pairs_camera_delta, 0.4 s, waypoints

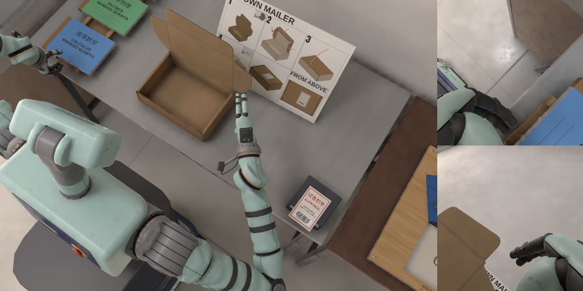R 59 -99 1182, -5 -62 78, -3 -78 -62, 81, tips 13 -10 103, 18 89 104, 3 90 105. L -538 -292 1430, 44 -46 77, 31 -73 -61, 35, tips 13 -16 105, 18 -64 105, 3 -63 105. Base. Camera 1318, -1 -34 -94

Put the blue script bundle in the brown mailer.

R: position x=+0 y=+0 z=+1 rotation rx=-0.1 ry=+0.0 rz=+0.0 index index_x=+0 index_y=+0 index_z=+0 | L: position x=+7 y=-1 z=+33 rotation rx=-0.1 ry=+0.5 rz=-0.1 grip=+1 thumb thumb_x=+0 thumb_y=+0 thumb_z=+0 index index_x=+0 index_y=-1 index_z=+0 middle middle_x=+0 middle_y=+0 middle_z=+0 | base forward=+0 left=+0 turn_left=+0.0
